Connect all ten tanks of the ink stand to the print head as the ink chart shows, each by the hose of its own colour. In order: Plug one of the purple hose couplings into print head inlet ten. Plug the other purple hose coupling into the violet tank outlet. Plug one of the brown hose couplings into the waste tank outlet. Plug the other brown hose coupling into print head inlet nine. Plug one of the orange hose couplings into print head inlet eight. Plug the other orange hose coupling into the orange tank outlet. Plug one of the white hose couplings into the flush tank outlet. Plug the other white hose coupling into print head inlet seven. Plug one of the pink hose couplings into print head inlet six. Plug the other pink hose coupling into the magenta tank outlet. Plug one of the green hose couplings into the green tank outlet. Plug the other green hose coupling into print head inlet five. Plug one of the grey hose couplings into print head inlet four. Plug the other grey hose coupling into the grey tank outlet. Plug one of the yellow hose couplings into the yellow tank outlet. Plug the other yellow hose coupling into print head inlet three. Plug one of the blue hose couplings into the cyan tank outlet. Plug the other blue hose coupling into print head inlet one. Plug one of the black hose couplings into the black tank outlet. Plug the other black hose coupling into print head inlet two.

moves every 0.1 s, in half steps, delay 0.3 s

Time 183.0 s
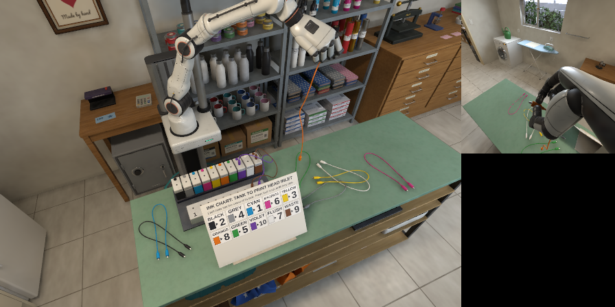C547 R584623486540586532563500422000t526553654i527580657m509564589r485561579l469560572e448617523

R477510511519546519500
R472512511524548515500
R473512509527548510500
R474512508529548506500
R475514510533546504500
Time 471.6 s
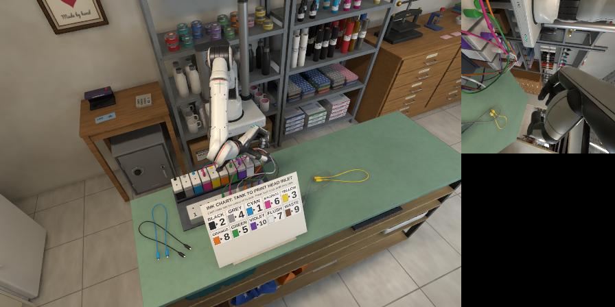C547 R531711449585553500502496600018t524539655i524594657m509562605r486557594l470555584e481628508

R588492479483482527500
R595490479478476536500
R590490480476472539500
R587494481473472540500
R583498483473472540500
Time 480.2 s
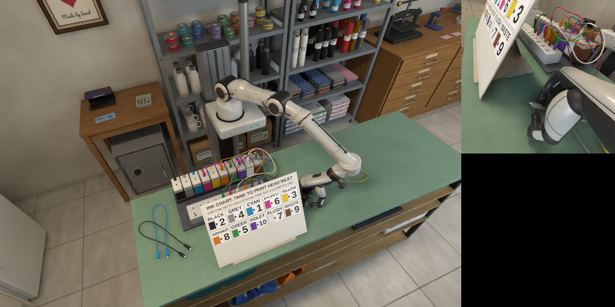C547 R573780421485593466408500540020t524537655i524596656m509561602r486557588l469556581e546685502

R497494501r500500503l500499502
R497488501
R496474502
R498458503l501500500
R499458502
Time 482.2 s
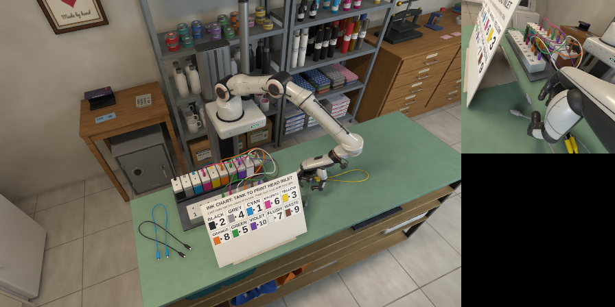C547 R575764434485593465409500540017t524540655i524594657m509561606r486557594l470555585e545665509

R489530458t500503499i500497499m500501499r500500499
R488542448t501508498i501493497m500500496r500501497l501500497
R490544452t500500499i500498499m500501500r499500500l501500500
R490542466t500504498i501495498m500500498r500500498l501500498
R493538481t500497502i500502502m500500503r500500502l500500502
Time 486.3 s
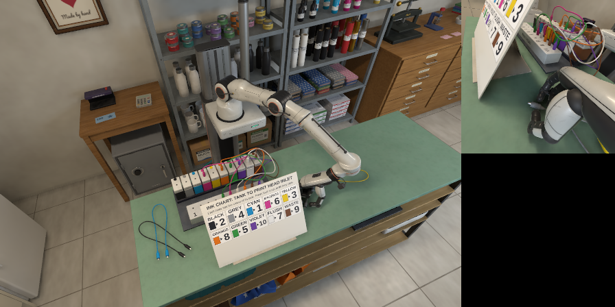C547 R573780421485593466409500541015t525540655i527592656m509561600r486557589l470556580e545684502

Rm500500501
Rt500501500
hold
hold
R496492502
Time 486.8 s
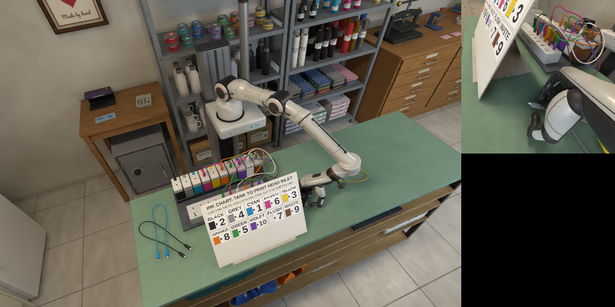C547 R573780421485593466409500541021t524537655i524596656m509562605r486557594l470555584e545684502

R496484502
R499468502
R499454502
R496464502
R496484502
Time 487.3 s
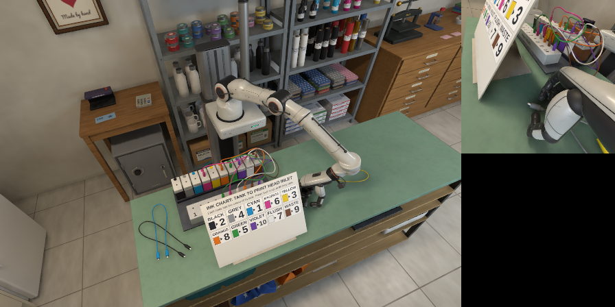C547 R572779422485593466409500541020t524538655i524596656m509562605r486557594l470555584e545683502

hold
hold
R503486511t500502500i500498500
R508472521499500502500t500502499i500498499r500500499
R513462532t500501500i500498500r501500500
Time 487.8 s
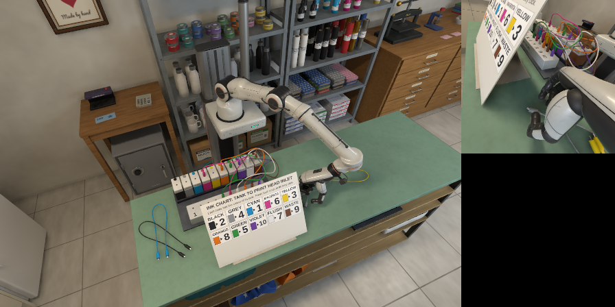C547 R573773422485593466409500541020t524538655i524596656m509562605r486557594l470555584e545679502

R515464540t500501499i500498499r500500499
R515474540t500500501i500499500r500500501
R515488537t500502499i500497499m500500499r500500499
R507496523t500499500i500500501m500500501r500500501
R500498507500500500500m500500501
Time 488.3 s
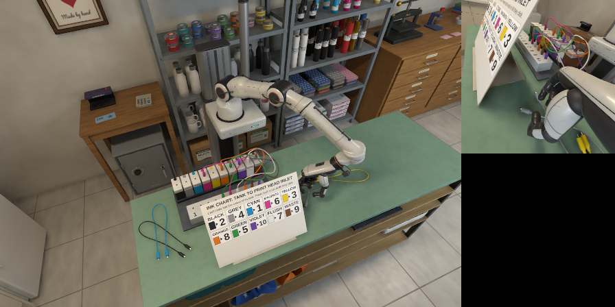C547 R576766428485593465408500540017t524540655i524594656m509562605r486557593l470555584e546672506

R497498501t500499500
hold
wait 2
R487514483t500501500i500498499
R478530463t501505499i501495498m500500498r500501498l500500499
R473540455501498498500t500502501i500497500m500501500r500501500l500500501
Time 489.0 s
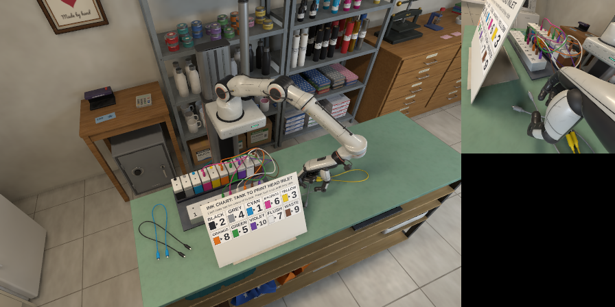C547 R578765433484593465408500540017t524540654i524594657m509562606r486557594l470555584e547669508

R475542456t500503500i500497499m500500499r500500499l501500500
R481540470t501507498i501493497m500500497r500500497l501501497
R489536484498498499500t500499500i500498500m500500501r500499500l501500500
R496526495t500503499i501495499m500500499r500500498l500500499
R498514499t499496502i499503502m500500503r500500502l500499502
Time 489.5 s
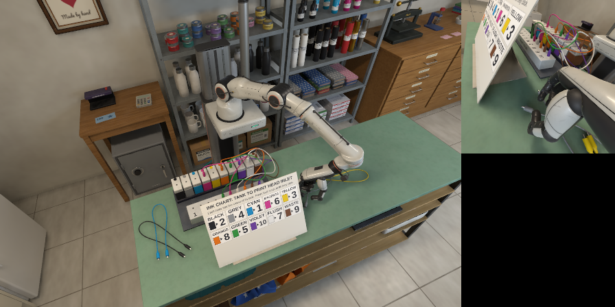C547 R574773424485593466408500540013t524542654i525591656m509562605r486557594l470555585e545678503

R497506501
hold
Rt500499500
Ri500501500
hold
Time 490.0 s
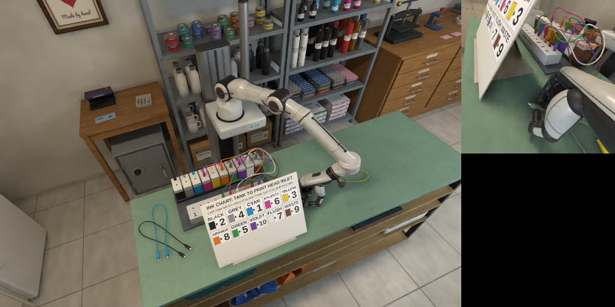C547 R573779422485593465408500539010t524544655i525589656m509561605r486557593l470555584e545682502

hold
R499500502t500506500i500495500
hold
R497502501
Rt500502500i500495500
Rt500501500i501495500
Rt500502500i501495500
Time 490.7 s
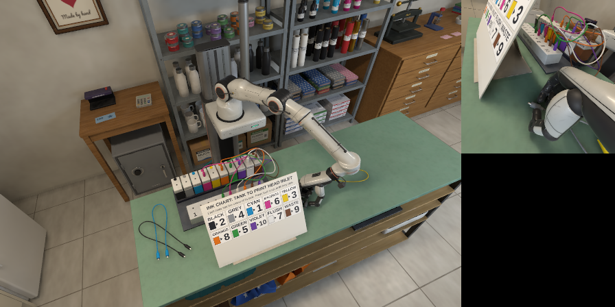C547 R573780422485593465408500539005t524548655i525587657m509561605r486557593l470555584e545682502

Rt500503500i501495500
Rt500504500i500495500
Rt500500499i500499499
Rt501508496i501492495m500501498r500500498l500501498
Rt502516491i503484489m500500495r500500496l501501496
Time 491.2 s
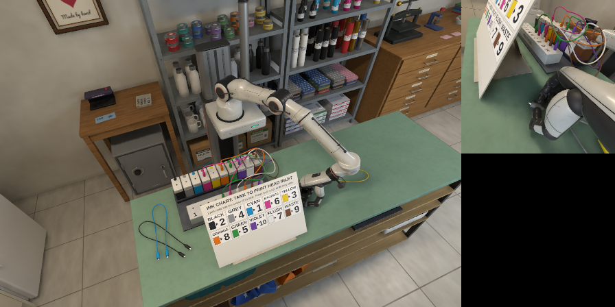C547 R573780421485593465408500539000t524550655i526581657m509561605r486557593l470555584e545683502

Rt503523488i504478486r500500496
Rt503521489m500500495r500500496l501501496
Rt503522489m500500495r500500496l501501497
Rt503523488i503479488r500500496l501501497
Rm500500496r500501496l500501497
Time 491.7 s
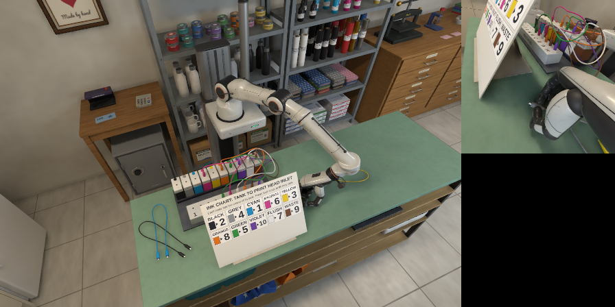C547 R573780421485593465408500539000t524552654i527579656m509561601r486557590l470556581e545683502

Rt503518491i502484491
Rt501506497i501494497m500500501r500500501l500500501
Rt501499500i502500500
Rt500498500i501501500
Ri501502500r500500501
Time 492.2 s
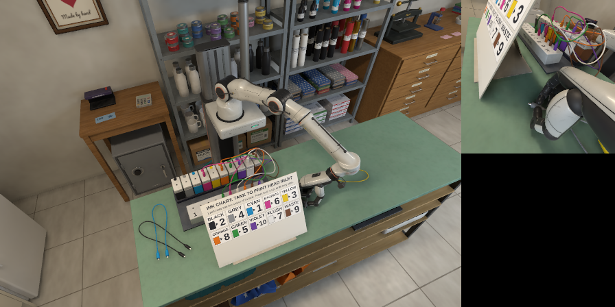C547 R573780421485593465408500539000t524552654i526578656m509562594r486558584l470558576e545683502

Rt500498499i500502499
Rt500495500i500507500m500500502r500500502l501499501
Rt500488500i498514500m500500505r500500503l500499502
Ri497514500m500500506l500499502
Ri497509500m500500506r499500503l500499502
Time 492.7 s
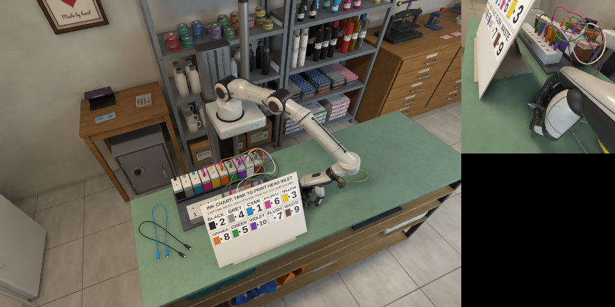C547 R573780421485593465408500539001t524549654i528581656m509562597r487557587l470557578e545683502

Rt500498500r499500503l500500502
Rl500500502
Rm500500501r500500503l500500503
hold
hold
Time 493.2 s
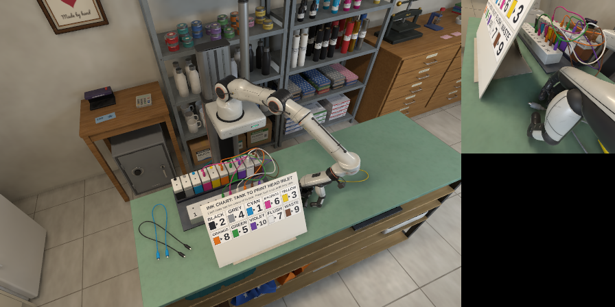C547 R573780421485593465408500539020t524538654i524596656m509561604r486557591l469556581e545683502

R499492502l501500501
R499484502
R496466502
R496454502
R497464501
hold
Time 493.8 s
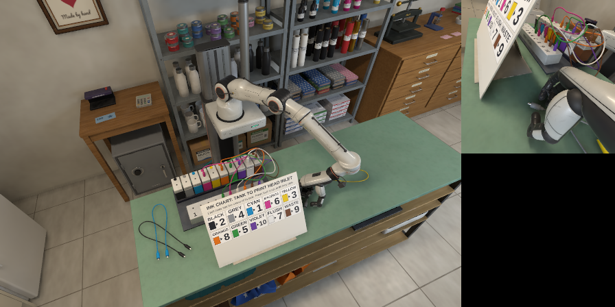C547 R573779421485593465408500539020t524538654i524596656m509561605r486557594l470556584e545682502

hold
hold
R502484513t500502500i500498500
R507470523t500503500r500500499
R514462534t501502500r500501500
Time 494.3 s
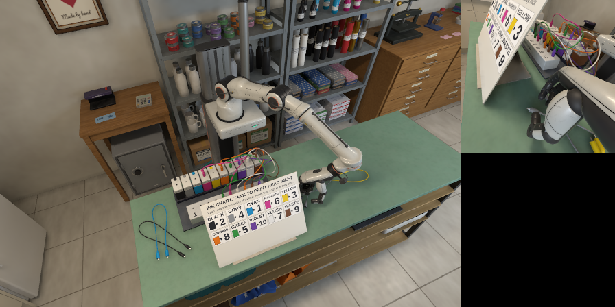C547 R573773421486593465408500539020t524538654i524596656m509561605r486557594l470556584e545678503

R515466540t500503499i500498499m500500499r500500499l500500499
R515476540t501506498i501494498m500500496r500500496l500500496
R513486536t500499500i500499500m500501500r499500500l500499500
R505494522i500501501r500500501l500500502
R499498509m500500503l500500503
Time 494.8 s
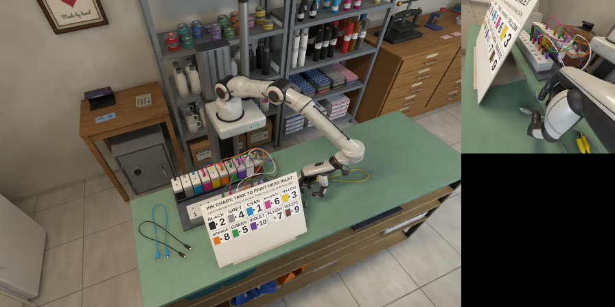C547 R576766428486593465408501539016t524540654i524594656m509561605r486557594l470556584e545670506

hold
Rl501500500
R497500498t500503500i500498500
R488514481t501504500i500499500
R480528464500498500500t501508498i501495498m500500497r500501497l500500497
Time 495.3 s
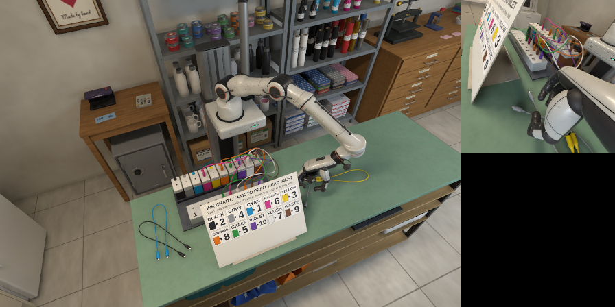C547 R578765433485593465408500539017t524540654i525593656m509562605r486557593l469556585e546668509

R475540456t500501500i500499500m499500500r499500500l501500500
R477542458t500504498i501495498m500500498r500500498l500500498
R484542469500498500500t499497501i499501501m500500502r500500502l500500502
R490536482t500501500i500497500m500501500r500501500l500501500
R494526494t500497502i499502502m500501502r500500502l500500501
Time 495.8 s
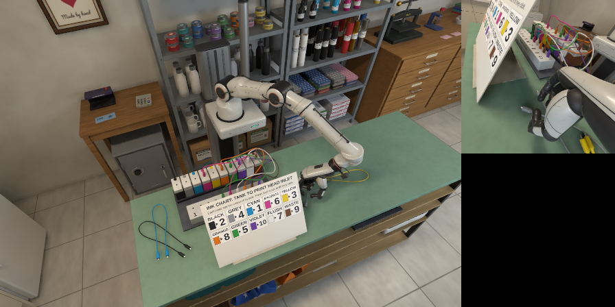C547 R574771425485593466408500539010t525545653i525590655m509561604r486557592l470556583e545674505

R498514499
R499504502m500500501
R499500502
hold
hold
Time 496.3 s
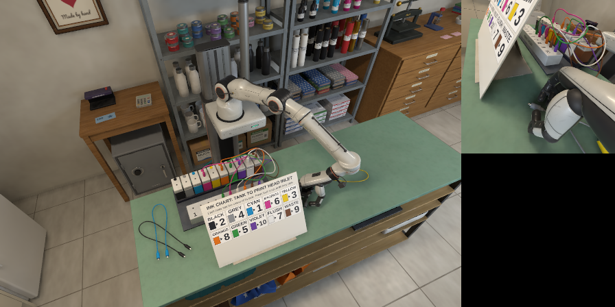C547 R572779421485593466407499538012t524543655i524591657m509562605r486557594l469556584e545682502

hold
R497500501t500504500i501497500
R497502501t500506500i501495500
Ri501495500
R497500501i500495500
Rt500502500i500495500
Ri500494500
Rt500503500i501494500
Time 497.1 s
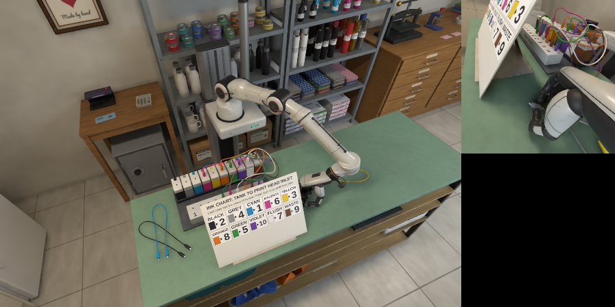C547 R572780421485593466407499538005t525548655i525587657m509562605r486557594l469556584e545683502

Rt500503500i501494500
Rt500503498i501496497
Rt501512493i502488492m500500497r500501496l501500497
Rt503520489i504481487m500500495r500500496l501501496
Rt503522488i504479487r500500496
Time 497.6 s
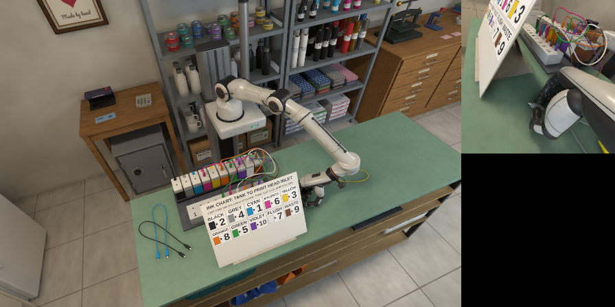C547 R572780421485593466407499538000t525550655i526580658m509562605r486557594l469556584e545683502

Rt503523488i504479487m500500495r500500496l501501496
Rm500500496r500500496
Rm500500496r500501496l501501497
Ri503479487m500500496r500501496l500501497
Rt503517491i502483491r500500497
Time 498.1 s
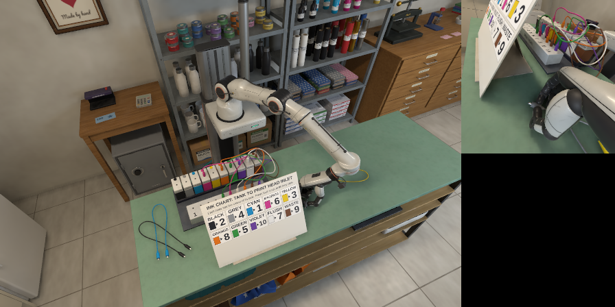C547 R572780421485593466407499538000t525552654i527579656m509562600r486557589l470557580e545683502

Rt501506497i501494497m500500501r500499500l500499500
Rt500499500i501500500m500500503r500499503l500499502
Rt500499500i501501500
Rt500498500i500502500
Rt500498499i500502499
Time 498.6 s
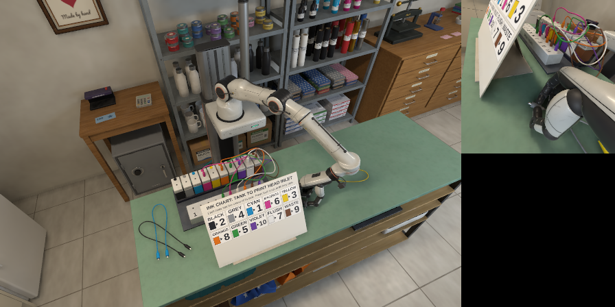C547 R572780421485593466407499538000t525552654i526579656m509562595r486557584l470558576e545683502

Rt500494500i500507499m500500501r500500501l501500501
Rt500489501i498513500m500500504r500500503l501499503
Rt500489501i498513500m500500506r499501505l501498504
Rt500493500i498508500m500500506l500498504
Rr500500503l500500503
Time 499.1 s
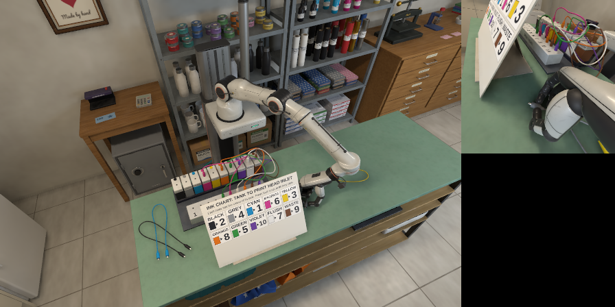C547 R572780421485593466407499538003t524548654i527583656m509562598r486557587l470557578e545683502

Ri499501501m500500502r500500502l500500502
hold
Rr500500501l500500501
hold
R498492503
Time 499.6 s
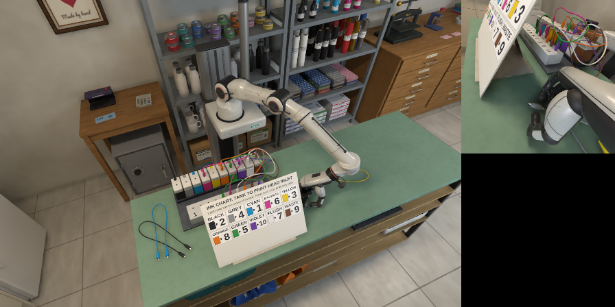C547 R572780421485593466407499538020t524537654i525595656m509562605r486557593l470555583e545683502

R498484503
R497466501
R497454501
R497466501
R496488502
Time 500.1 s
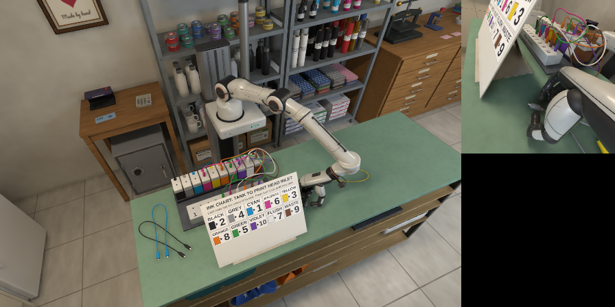C547 R573779422486593465407500538020t524537654i524596657m509562605r486557594l469555584e545681502

R496500502500500500500
hold
hold
R503484511t500502500i500498499
R507470523t500503500i500497499
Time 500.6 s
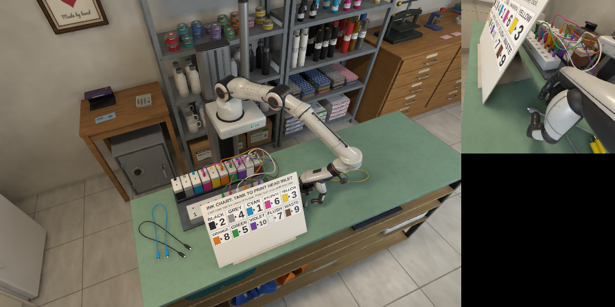C547 R572773421486593465407500538020t524537654i524596657m509562605r486557594l469555584e545677503

R512462533t500502500i500498500
R515464540t500502499i500497499r500500499
R516474543t500500501i500500501r499500500
R513486536
R505494522t500499501i500501501r500500501
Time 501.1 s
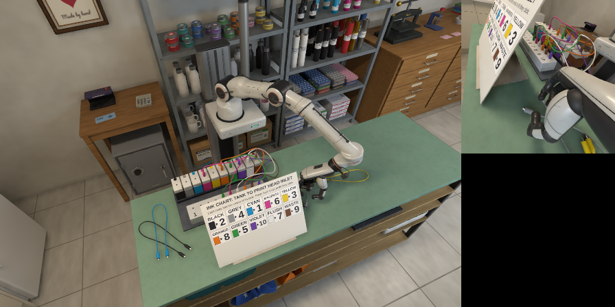C547 R574768425486593465407500537017t524540654i524594656m509562605r486557594l469555584e545672505

hold
R497498501501500498500
R497498501
hold
R497500498t500503500i500497500
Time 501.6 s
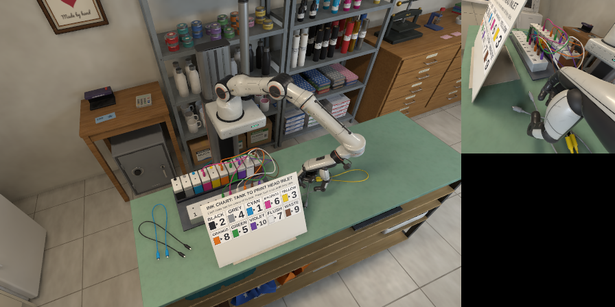C547 R577764433486593465407500537017t524540655i524594657m509562605r486557594l469555584e546667509

R490514482t500504498i500496498r500500499
R480530464500498500500t500502500i500497500r499500500
R476542455t500503499i501496499m500500499r500500499
R478544456500498500500t500507498i501493497m500500496r500500496l501501497
R486542470t500499500i500499500m500500501r501500500l501500500
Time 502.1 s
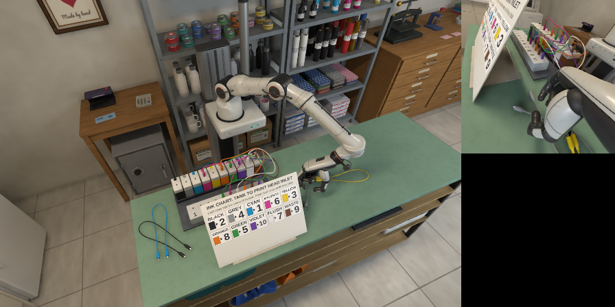C547 R577765431486593465407500537014t524542655i524592657m509562605r486557594l469555584e546668508

R490536482497498501500t500498501i499503501r500500501
R494526494i499504502
R498514499l500500501
R499504502
hold
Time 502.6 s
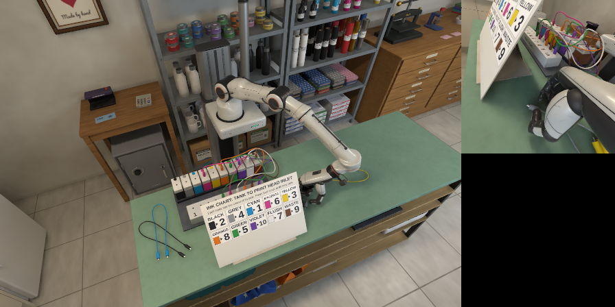C547 R573777422486593466407499536010t524544654i525589656m509561605r486557593l470555584e545680503

hold
hold
hold
hold
hold
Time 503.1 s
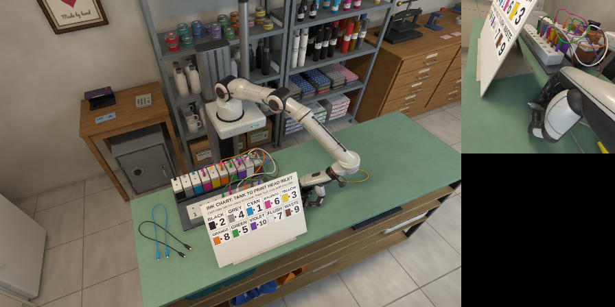C547 R573779421486593465407500536012t524542655i525590657m509562606r486557594l470555585e546681502

hold
R499498502t500506500i501495500
R499500502
R497502501i501495500
Rt500503500i500495500
Ri500495500
Rt500502500i500495500
R499498502t500503500i501495500
Rt500504500i500498500
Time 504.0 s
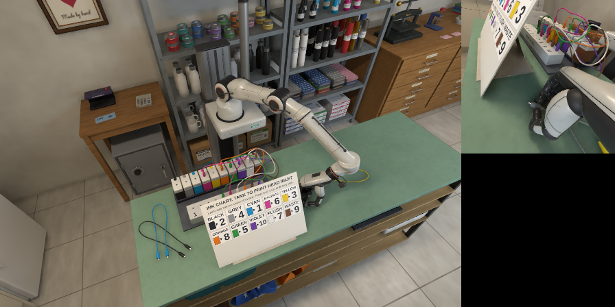C547 R573780421486593465407500536003t524549655i525584657m509562606r486557594l470555585e546681502

Rt501503498i501496498m500500499
Rt501512493i502488492m500500496r500501496l500501497
Rt502520489i504480487m500499495r500500496l501501496
Rt503522488i505479486m500500495r500500496
Rt503523488i505478487m500500495r500500496l501501496
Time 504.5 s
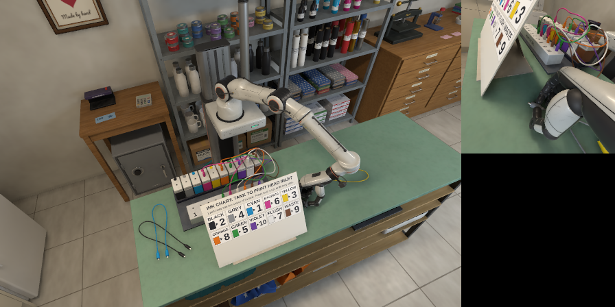C547 R573780421486593465407500536000t525551655i526580657m509562605r486557594l470555585e546681502

Rt503521489i504480488m500500495r500500496
Ri504481489m500500496r500501496l501501497
Rt502516492i503485492l500500498
Rt501506498i501495498m500500501r500500501l500500501
Rt500499500i500501500m500500503
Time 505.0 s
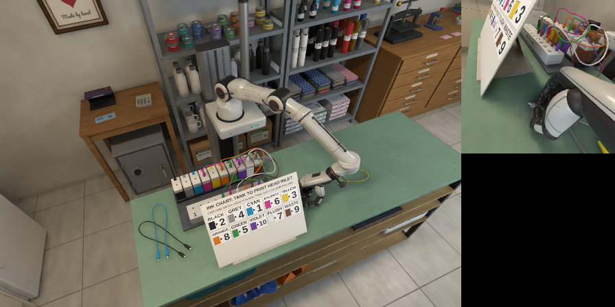C547 R573780421486593465407500536000t525552654i526578656m509561597r486557587l470557578e546682502

Rt500499500r500500502
Rt500498500i500502500r500500501
Rt500497500i500502500
Rt500494500i499507500m500500501r500500501l500499501
Rt500487501i498513499m500500503r500500503l500500502
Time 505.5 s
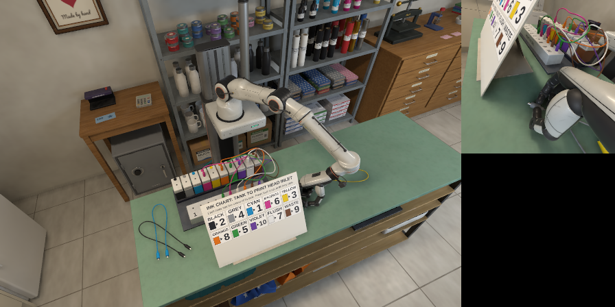C547 R573780421486593465407500536000t525550655i526580656m510561598r486558587l470557579e546681502

Rt499489501i498513500l501498504
Rt500493500m499500503r500500503
Rm499500504r499500503l500500502
Rt500500499r499500503l500500502
Rm500501503
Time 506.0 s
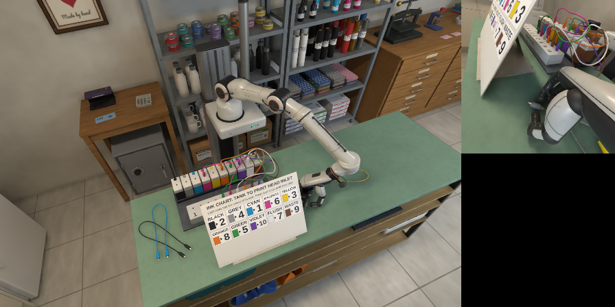C547 R573780421486593465407500536018t524538655i524594656m509561601r486557590l470556582e546682502

Rr500500501
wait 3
R497492501
R497484501
R496466502
R496454502
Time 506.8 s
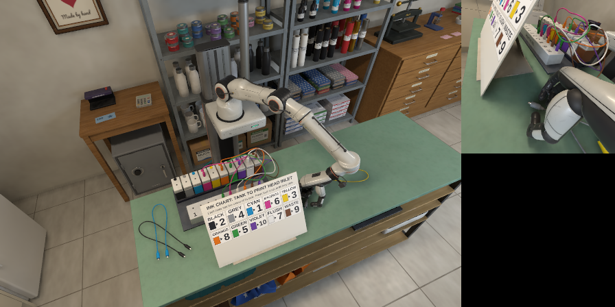C547 R573780421486593465407500536020t524538654i524596656m509562605r486557594l470555584e546682502

R497464501
hold
hold
hold
R498498503
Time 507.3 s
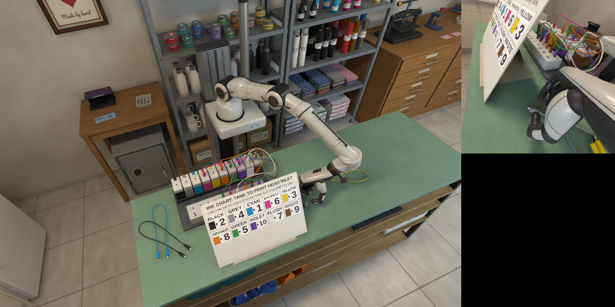C547 R573772421487593465407500535020t524538654i524596656m509562605r486557594l470555584e545676503

R498502503t500505500i500495500
R496508502
R497516501501500498500
R497518501t500500499i500498499
R496518502t500505498i501494497m500500497r500500497l500501497
